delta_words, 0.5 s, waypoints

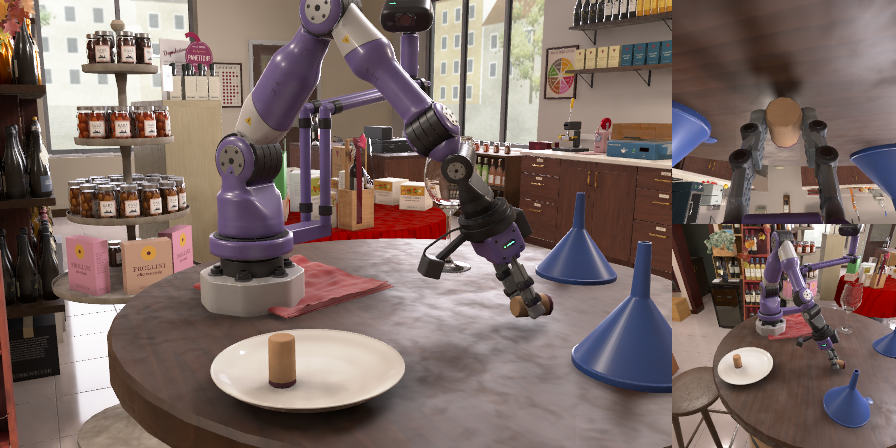R 244 250 775, 47 88 13, -28 1 96, 27. Camera 281, 0 19 98, 100 0 0

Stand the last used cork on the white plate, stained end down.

R left 54 up 29 near 33 tipnear 7 ccw 2 tipleft 18 close 27
